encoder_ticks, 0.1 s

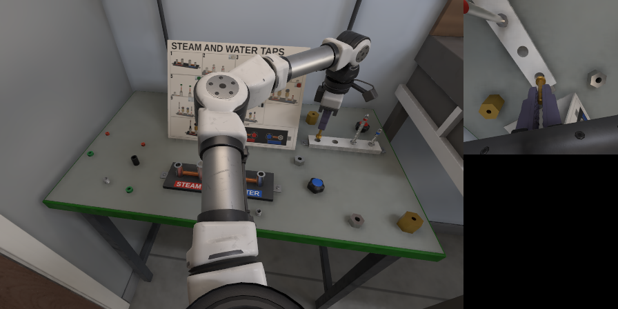R joints -19 104 93 71 75 91 56, 832 -182 84, 0 0 -100, -95 30 0, 7. Torso joints 573. Base. Head 8 46. Camera 250 12 516, 69 10 -72, 15 -99 0
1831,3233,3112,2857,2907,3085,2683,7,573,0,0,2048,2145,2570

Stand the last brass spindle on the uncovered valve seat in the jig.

1772,3266,3081,2914,2882,3107,2678,0,573,0,0,2048,2144,2570
